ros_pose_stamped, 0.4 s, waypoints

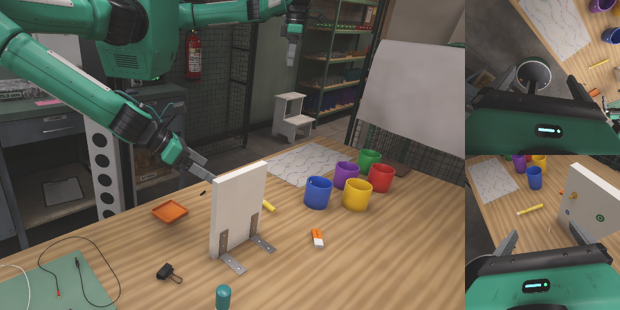R 418 -527 150, 77 27 -58, 40 -91 11, 110. L 611 -36 362, 0 0 -100, 0 -100 0, 110. Camera 544 -1176 507, -9 90 -43, 99 13 7
right_pose: {position: {x: 0.4179, y: -0.5270, z: 0.1499}, orientation: {x: -0.864, y: -0.209, z: -0.455, w: 0.044}}
right_gripper: {position: 0.1100}
left_pose: {position: {x: 0.6107, y: -0.0360, z: 0.3616}, orientation: {x: -1.000, y: -0.001, z: 0.001, w: 0.001}}
left_gripper: {position: 0.1100}

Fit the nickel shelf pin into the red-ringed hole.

right_pose: {position: {x: 0.4185, y: -0.5298, z: 0.0954}, orientation: {x: -0.873, y: -0.077, z: -0.479, w: 0.048}}
left_pose: {position: {x: 0.6104, y: -0.0354, z: 0.3617}, orientation: {x: -1.000, y: -0.001, z: 0.001, w: 0.001}}
